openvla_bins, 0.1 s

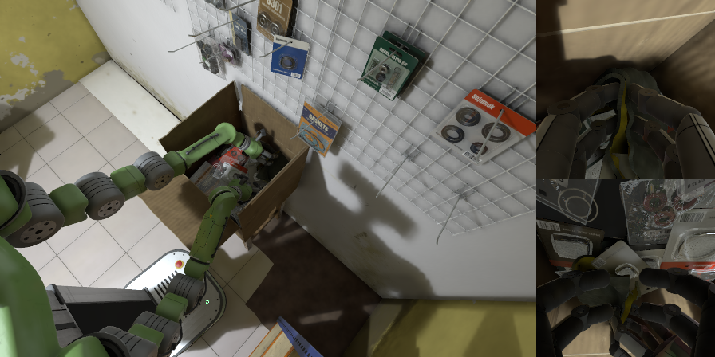R -76 23 1209, 30 -20 93, -85 -50 17, 24, tips 18 -20 130, 18 20 130, -18 20 131, -18 -20 131. L 18 -92 1253, 71 31 63, 28 70 -66, 1, tips 18 7 147, 18 -10 148, -18 -9 147, -18 9 148. Camera 1913, 3 -37 -93

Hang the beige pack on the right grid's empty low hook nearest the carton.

128 128 127 128 128 128 100 128 124 130 128 132 131 128 132 131 128 124 131 128 128 128 128 128 128 0 128 128 128 128 128 128 128 128 128 128 128 128
